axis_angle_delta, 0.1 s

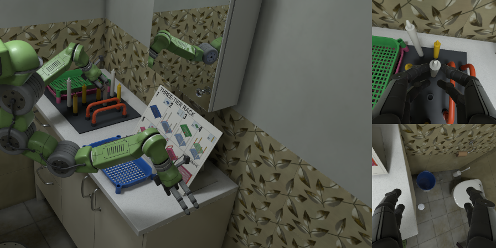R 389 -639 142, 29 -41 -86, -40 -87 28, 126, tips 18 -74 147, 18 74 147, -18 74 147, -18 -74 147. L 709 130 145, 60 -7 -80, -11 -99 0, 18, tips 19 18 147, 18 -16 147, -18 -15 146, -18 15 146. Base. Camera -521 -1215 1142, 70 47 -54, 62 -77 14

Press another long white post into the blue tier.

right position: 0.0 0.0 0.0; index: 0.0 0.0 0.0; middle: 0.0 0.0 0.0
left position: 0.0 0.0 0.0; gripper: 1.9; thumb: 0.0 0.2 0.0; index: 0.0 0.0 -0.1; middle: 0.0 0.4 0.0; ring: 0.0 -0.4 0.0
base: 0.0 0.0 0.0
